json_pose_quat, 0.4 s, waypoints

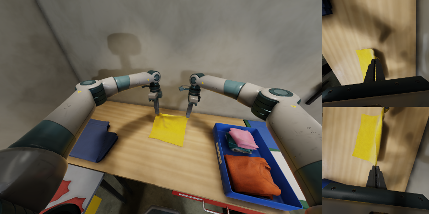R 698 -84 134, -17 6 -98, 99 0 -17, 3. L 697 133 133, -17 -11 -98, 98 -13 -16, 4. Base. Camera 142 14 673, 75 12 -65, 16 -99 0
{"right": {"position": [0.698, -0.084, 0.134], "rotation": [0.082, -0.707, -0.702, 0.040], "gripper": 0.003}, "left": {"position": [0.697, 0.133, 0.133], "rotation": [0.018, -0.747, -0.657, 0.101], "gripper": 0.004}, "base": [0.000, 0.000, 0.000]}

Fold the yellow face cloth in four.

{"right": {"position": [0.709, -0.085, 0.129], "rotation": [0.072, -0.707, -0.703, 0.027], "gripper": 0.001}, "left": {"position": [0.708, 0.134, 0.128], "rotation": [0.008, -0.739, -0.668, 0.087], "gripper": 0.000}}
